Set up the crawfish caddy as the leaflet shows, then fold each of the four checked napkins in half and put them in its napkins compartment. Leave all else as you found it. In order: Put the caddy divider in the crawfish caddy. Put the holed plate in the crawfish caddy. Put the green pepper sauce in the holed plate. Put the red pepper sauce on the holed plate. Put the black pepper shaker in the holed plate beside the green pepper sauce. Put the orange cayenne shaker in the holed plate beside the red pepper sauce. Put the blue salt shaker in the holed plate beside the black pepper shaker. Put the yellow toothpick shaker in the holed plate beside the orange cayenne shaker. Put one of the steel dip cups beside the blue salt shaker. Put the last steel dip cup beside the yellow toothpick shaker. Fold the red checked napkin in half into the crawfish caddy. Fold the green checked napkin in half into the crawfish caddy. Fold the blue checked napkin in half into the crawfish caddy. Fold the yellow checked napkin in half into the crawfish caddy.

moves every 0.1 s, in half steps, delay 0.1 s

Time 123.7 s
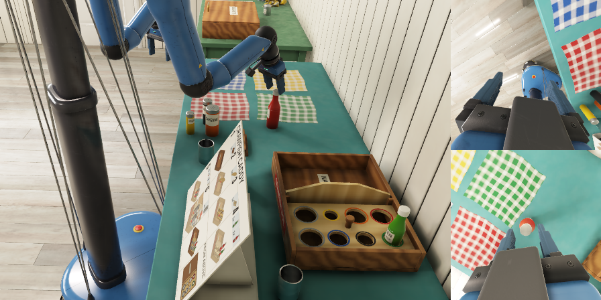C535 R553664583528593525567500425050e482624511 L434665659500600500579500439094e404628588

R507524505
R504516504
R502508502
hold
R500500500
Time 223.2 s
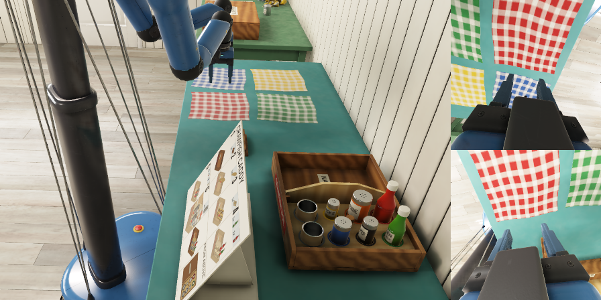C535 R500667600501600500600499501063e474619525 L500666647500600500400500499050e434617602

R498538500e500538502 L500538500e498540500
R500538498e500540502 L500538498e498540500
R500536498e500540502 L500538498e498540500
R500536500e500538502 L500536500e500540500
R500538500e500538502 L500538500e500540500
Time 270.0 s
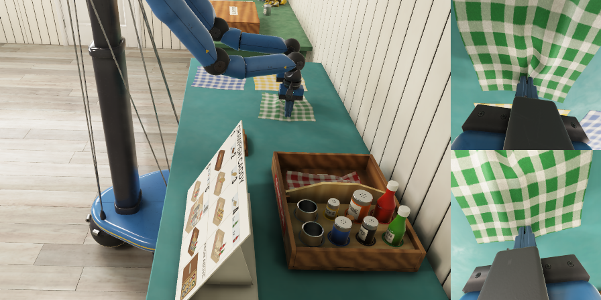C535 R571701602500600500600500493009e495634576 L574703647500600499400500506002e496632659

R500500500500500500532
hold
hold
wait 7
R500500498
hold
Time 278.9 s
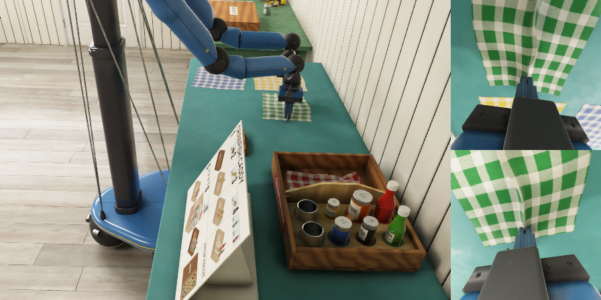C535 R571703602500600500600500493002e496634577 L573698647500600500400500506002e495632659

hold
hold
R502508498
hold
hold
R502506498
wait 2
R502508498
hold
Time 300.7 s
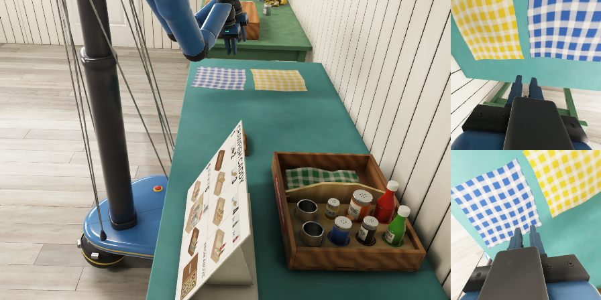C535 R513666682518598511595486471018e476634604 L527666726527596507407524528018e451641679

hold
hold
R492510498499498502536 L487510499498498503536
R484520491497496505500 L474520494498496508500
R476532486493492508500 L460532488496492511500
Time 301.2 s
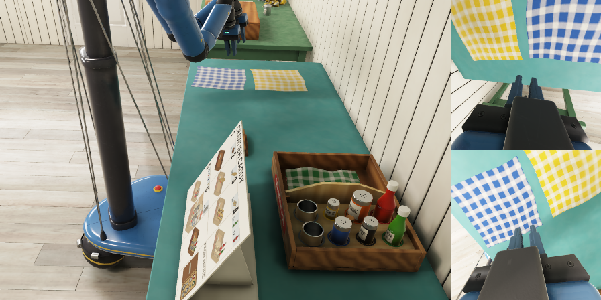C535 R512668681516598511595487473018e475634604 L525668726525597506406522527018e451641679

R471540483492488509500 L451540485495488516500
R466544483494486510500 L445544487494488518500
R465544484494488510500 L445546487494488518500
R467546485491488511500 L447546488495488516500
R470548485492488509500 L449546489494488515500
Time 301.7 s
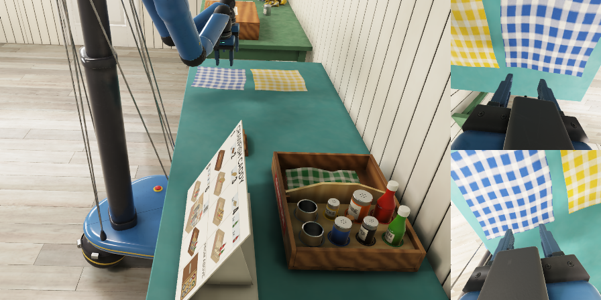C535 R504680677506600505599495484054e473637600 L511680722510599504402509516054e445645675

R473552487493488508500 L456552488495490513500
R478558490494492506500 L466558491496492511500
R490562494495496504500 L478564494496494507500
R495562497499498502500 L490562497
R497550501 L497552498
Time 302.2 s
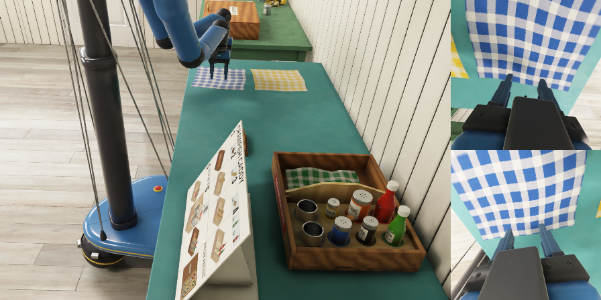C535 R498696674500600500600500492054e472638599 L502696720500600499400500508054e440647672

R498536499 L498536499
R500518500 L500518500
hold
hold
hold
hold
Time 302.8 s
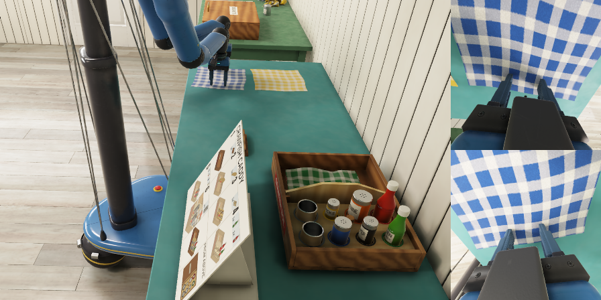C535 R498703674500600500600500492054e472638598 L501703720500600500400500508054e438648671

R500502500 L501502498
R498510499 L501508498
R498512499 L500512500
R498510499 L500508500
hold
hold
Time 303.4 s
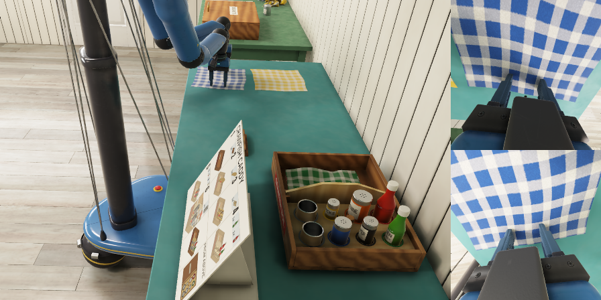C535 R498703674500600501600500492054e472638599 L502703720500600500400500508054e439648671

R498508499
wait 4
L500506500
hold
hold
R498508499500498500497 L500506500500500500497
L500508500500500500496
L500508500497500501508
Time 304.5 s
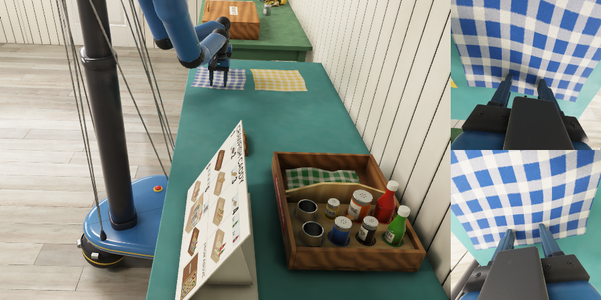C535 R498703674500600500600500493054e472638599 L502703720500600500400500508054e439648671

R498508499500500500496
L500506500
R501508498498500499497 L500506500500500500497
L500508500
R501508498500500500497
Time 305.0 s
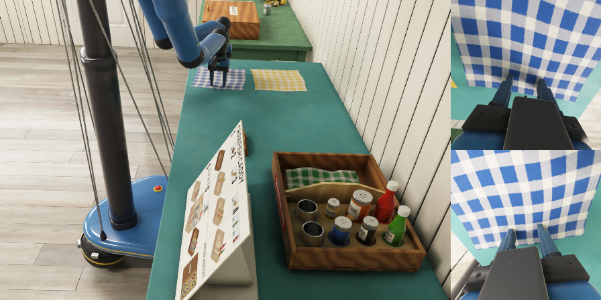C535 R498703674500600500600500493048e472638599 L502703720500600500400500508052e439648671

L500508500499500502508
R503508499500500500497 L500508500499500502497
hold
R501508498498500499497
L498508499498500499496
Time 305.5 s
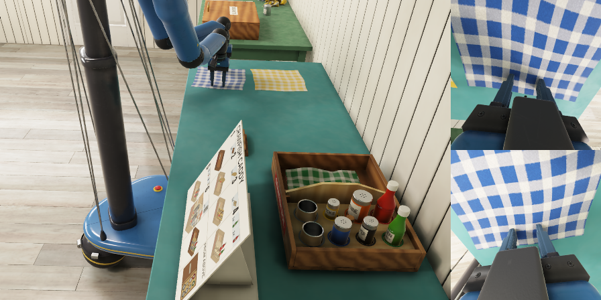C535 R497703674500600500600500493043e472638599 L502703720500600500400500508049e439648671

R501508498500500500497 L498508499498500499508
L500508500499500502497
R503510499500500500497
hold
R503508499500500500497 L500506500498500499497
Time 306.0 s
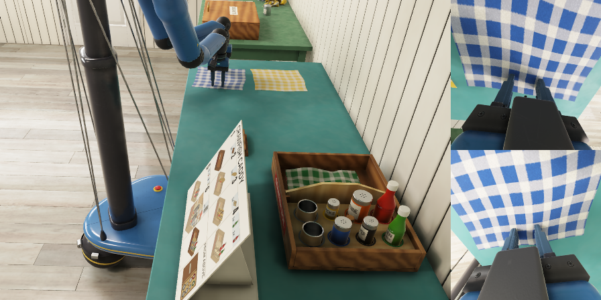C535 R497703674500600500600500493036e472638599 L502703720500600500400500508043e439648671

L500508500
R501508498500500500497 L500508500499500502497
hold
R501510498498500499497 L500508500500500500497
hold
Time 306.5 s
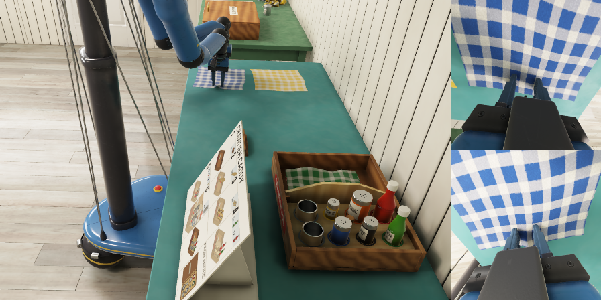C535 R498703674500600501600500493031e472638599 L502703720500600500400500508038e439648671

R501510498500502500497 L500508500497500501497
R501508498
R503508499500500500497 L500508500500500500497
hold
R503510499500500500497 L500508500499500502497
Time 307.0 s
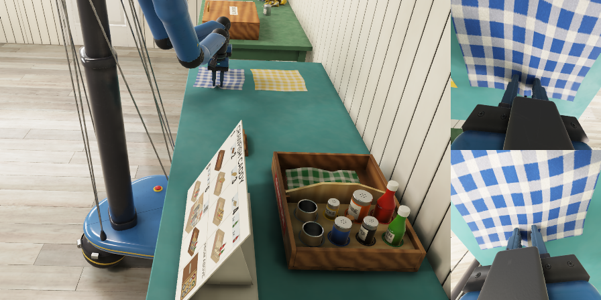C535 R497703674500600500600500492024e472638599 L502703720500600500400500508031e439648671

hold
R501508498498500499497 L497508501500500500497
hold
R501508498500500500497 L497508501499500502497
hold
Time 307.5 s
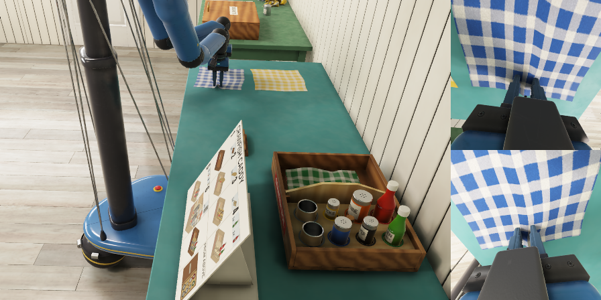C535 R497703674500600500600500492020e472638599 L502703720501600500400501508026e438648671

R502508497500500500497 L499506502499500502497
hold
L499508502500500500497
R502510497
L499508502502500501497
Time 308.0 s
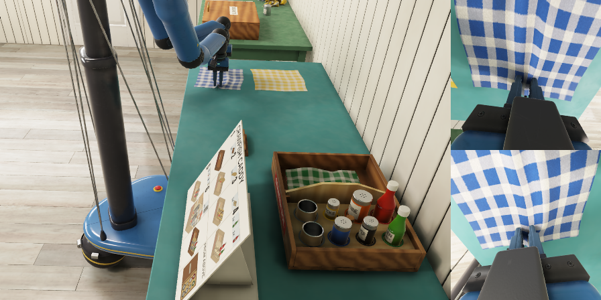C535 R497703674500600501600500493016e472638599 L502703720500600499400500508020e439648671

hold
R502508497 L499508502500500500497
hold
R501508498498502499497 L501508503502500501497
R501510498498502499508
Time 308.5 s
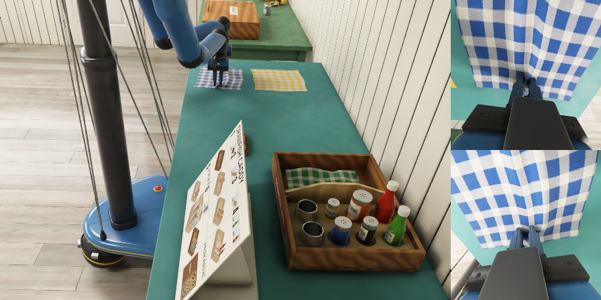C535 R497703674500600501600500493016e472638599 L501703720500600499400500508015e439648671

L502508501500500500497
R504508498500500500508
L502506501500500500497
hold
L503508502500500500497
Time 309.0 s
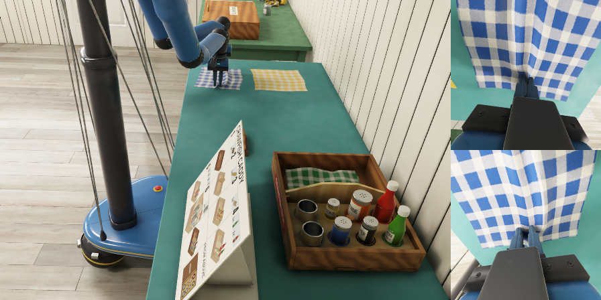C535 R497703674500600501600500493014e472638599 L501703719500600499400500508005e439648671

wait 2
L503506502
R502510497
L503508502503500499508
R502508497
hold
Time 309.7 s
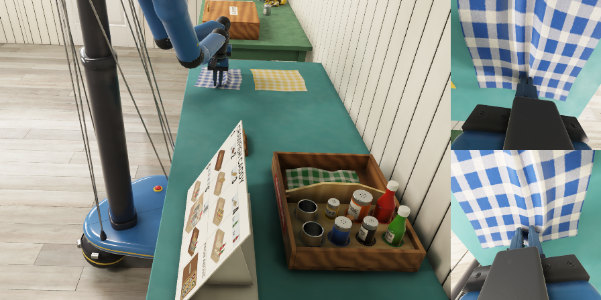C535 R497703674500600501600500493014e472638599 L501703719499600499400499508002e439648671

hold
hold
R502510497 L503506502
hold
R502508497
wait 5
R502510497
hold
hold
R502508497497500501507
hold
hold
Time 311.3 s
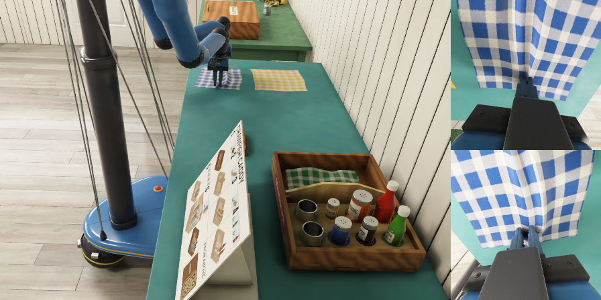C535 R497703674500600500600500493014e472638599 L501703719499600500400499508002e439648671

hold
R502506497500502500507
hold
R502508497498500499507
hold
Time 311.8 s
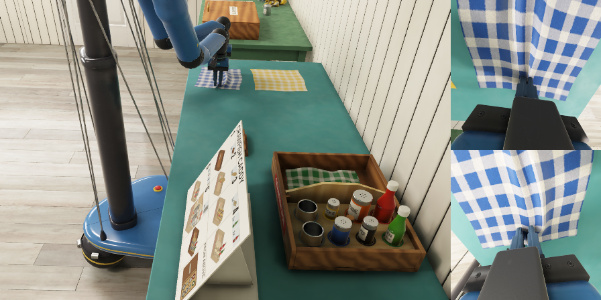C535 R497703674500600501600500492012e472638599 L501703719499600500400499508002e439648671

hold
R502508497499500502500
hold
hold
R502508497498502499490
hold
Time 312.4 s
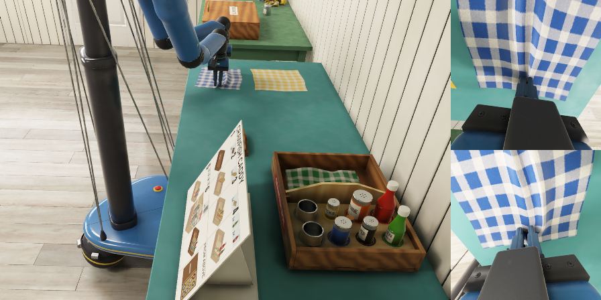C535 R497703674500600501600500493012e472638599 L501703719499600500400499508002e439648671

hold
R502506497499500502495
R499508497
hold
hold
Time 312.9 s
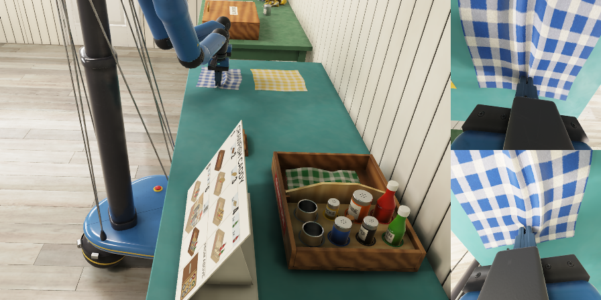C535 R498703674500600501600500492002e472638599 L501703719499600500400499508002e439648671

hold
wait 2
R500494496498500499500 L503494502502498497500
R499478497499500497500 L503478502501498494500
R501456498501500494500 L501458503502498492500
R499442497504500493500 L499442502503498490500
